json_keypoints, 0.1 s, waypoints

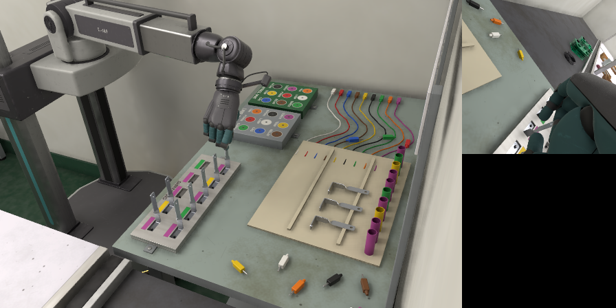R 706 -248 921, -11 -8 -99, 26 -96 5, 4, tips 17 31 104, 18 65 105, 6 36 86, -9 31 78, -18 32 70. Base. Camera 1146 -1010 1517, -40 71 -57, 89 44 -7
{"arm": {"points": [719.7, -238.2, 1040.2, 703.3, -236.5, 920.7, 709.6, -260.0, 922.0], "thumb": [17.5, 30.9, 103.7], "index": [18.0, 64.6, 104.8], "middle": [5.9, 36.0, 86.4], "ring": [-8.5, 31.1, 78.3], "little": [-18.2, 32.1, 70.2]}, "base": [0.0, 0.0, 0.000]}

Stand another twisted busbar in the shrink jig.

{"arm": {"points": [771.7, -193.0, 1034.2, 732.1, -200.6, 920.6, 740.8, -223.5, 921.7], "thumb": [17.5, 30.6, 103.8], "index": [17.8, 66.0, 104.8], "middle": [5.8, 36.3, 86.8], "ring": [-8.5, 30.5, 76.8], "little": [-17.3, 32.2, 70.1]}, "base": [0.5, 0.0, 0.000]}
